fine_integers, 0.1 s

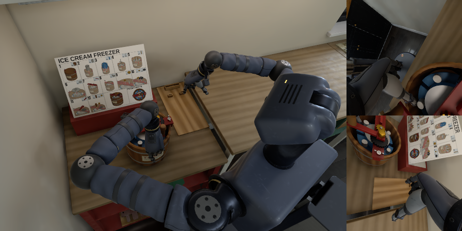R 527 -197 283, -13 -27 -95, 77 57 -27, 68, tips 15 -10 124, 15 102 125, 6 44 74, -10 40 66, -21 39 60. L 433 117 203, 16 -35 -92, 73 -58 34, 70, tips 15 11 124, 15 -104 124, 6 -44 74, -9 -40 66, -21 -39 60. Base. Camera 24 408 1063, 45 -43 -78, -63 -78 6
52669,-19723,28305,13698,27843,-4779,6809,1522,-1023,12364,1498,10197,12492,633,4375,7421,-988,4048,6596,-2115,3886,5987,43274,11687,20288,24954,11557,-79,6953,1523,1061,12355,1536,-10401,12427,600,-4384,7428,-950,-4017,6648,-2102,-3879,5997,0,0,0

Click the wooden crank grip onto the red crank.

52674,-19734,28302,13699,27843,-4779,6814,1451,-962,12389,1476,10301,12446,632,4371,7415,-992,4053,6533,-2090,3877,5986,43375,11737,18774,24953,11559,-78,6924,1484,994,12376,1513,-10349,12499,628,-4338,7483,-951,-4019,6640,-2078,-3875,5994,0,0,-3
